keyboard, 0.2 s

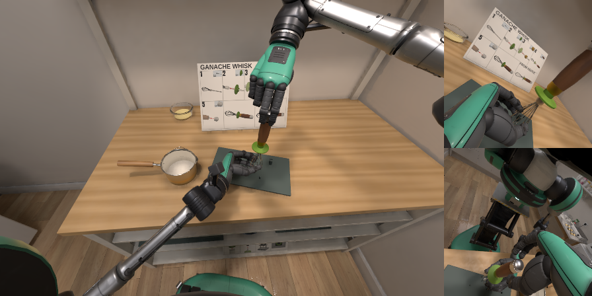R 111 221 324, -3 100 -3, -42 -4 -90, 38, tips 15 20 125, 24 73 126, 6 73 126, -10 40 66, -21 39 60. L 99 402 324, 93 25 25, 26 -1 -97, 21, tips 15 -26 124, 20 -61 125, 4 -63 126, -13 -55 121, -28 -59 109. Base. Head 9 41. Camera 520, -1 72 69, 100 1 0

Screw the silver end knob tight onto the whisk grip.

R> a3 w1 x11 thumb 1 5 0 index 0 -5 0 middle 0 -6 0 L> x15
